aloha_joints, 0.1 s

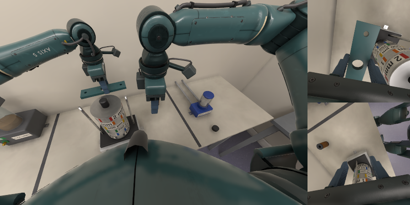R joints 106 24 -88 118 106 -90 7, 329 -36 284, 2 0 -100, -100 4 -2, 56. L joints 90 37 -81 96 -89 99 -18, 479 161 243, -1 1 -100, -97 -23 0, 48. Torso joints 427. Base. Head -7 50. Camera 106 -9 551, 64 -8 -77, -12 -99 0
[1.568, 0.653, -1.413, 1.673, -1.555, 1.734, -0.314, 0.43, 1.850, 0.422, -1.536, 2.064, 1.849, -1.577, 0.120, 0.51, 0.427, 0.000, 0.000, 0.000, -0.121, 0.871]

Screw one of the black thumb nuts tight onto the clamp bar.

[1.681, 0.648, -1.418, 1.722, -1.439, 1.786, -0.247, 0.34, 1.799, 0.579, -1.574, 2.164, 1.791, -1.566, -0.084, 0.51, 0.428, 0.000, 0.000, 0.000, -0.122, 0.871]
